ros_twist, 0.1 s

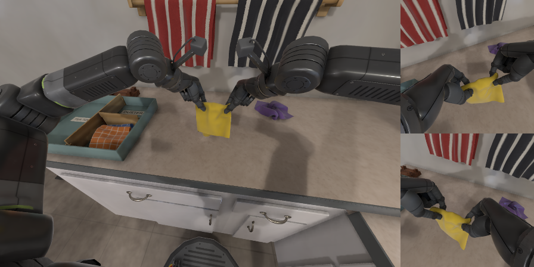R 474 -24 184, 0 48 -88, 100 -1 0, 0, tips 15 39 124, 16 55 125, 6 45 63, -10 43 56, -22 42 51. L 473 58 184, -1 -44 -90, -100 1 0, 0, tips 18 -41 123, 20 -57 125, 6 -45 63, -10 -43 56, -22 -42 51. Base. Head 8 42. Camera 92 12 430, 71 10 -69, 14 -99 0

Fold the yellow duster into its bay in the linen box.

right_twist: {linear: {x: -0.005, y: 0.021, z: 0.029}, angular: {x: 0.05, y: -0.03, z: 0.00}}
right_gripper: {position: 0.000}
right_thumb: {thumb_x: 0.000, thumb_y: 0.000, thumb_z: 0.000}
right_index: {index_x: 0.000, index_y: 0.000, index_z: 0.000}
right_middle: {middle_x: 0.000, middle_y: 0.000, middle_z: 0.000}
right_ring: {ring_x: 0.000, ring_y: 0.000, ring_z: 0.000}
right_little: {little_x: 0.000, little_y: 0.000, little_z: 0.000}
left_twist: {linear: {x: -0.011, y: 0.020, z: 0.029}, angular: {x: 0.00, y: 0.00, z: 0.00}}
left_gripper: {position: 0.000}
left_thumb: {thumb_x: 0.000, thumb_y: 0.000, thumb_z: 0.000}
left_index: {index_x: 0.000, index_y: 0.000, index_z: 0.000}
left_middle: {middle_x: 0.000, middle_y: 0.000, middle_z: 0.000}
left_ring: {ring_x: 0.000, ring_y: 0.000, ring_z: 0.000}
left_little: {little_x: 0.000, little_y: 0.000, little_z: 0.000}
cmd_vel: {linear: {x: 0.000, y: 0.000}, angular: {z: 0.00}}
head: {pan: 0.00, tilt: 0.00}
